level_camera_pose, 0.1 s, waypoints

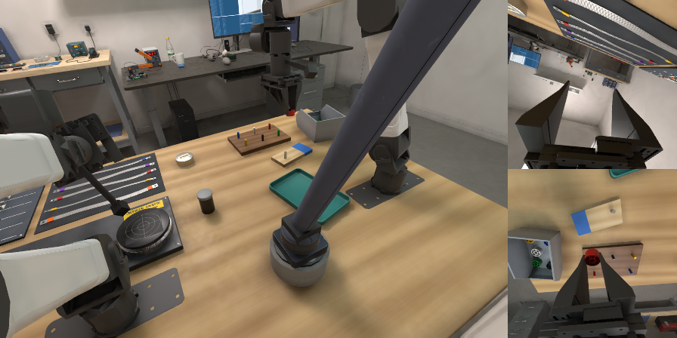R 88 258 635, 0 100 -6, -83 -3 -56, 24. L -368 276 427, -41 37 83, -86 15 -49, 75. Camera 385, -4 59 81, 100 6 0
R522564409500600494417497444024 L408569357459537583414515451075

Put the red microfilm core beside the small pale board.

R521565407499600494424495435019 L408569357459537583414515451073
